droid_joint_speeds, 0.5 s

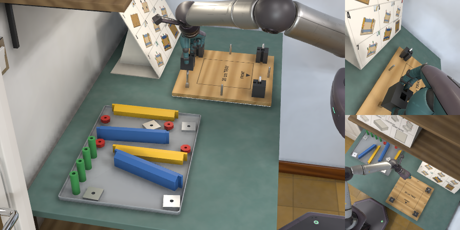R joints -24 65 -61 77 22 50 67, 615 -204 939, 0 0 -100, -1 -100 0, 38, tips 15 19 124, 24 72 126, 7 73 125, -10 43 56, -22 41 51. Torso joints 702. Base. Camera 394 1309 1755, 15 -81 -57, -98 -18 0

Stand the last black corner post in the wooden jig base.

[0.01, 0.08, 0.04, 0.00, 0.03, -0.05, 0.05, 0.76, 0.000, 0.000, 0.000, 0.000, 0.000, 0.000, 0.000, 0.000, 0.000, 0.000, 0.000, 0.000, 0.000, 0.000, 0.000, 0.000, 0.000, 0.000, 0.000]
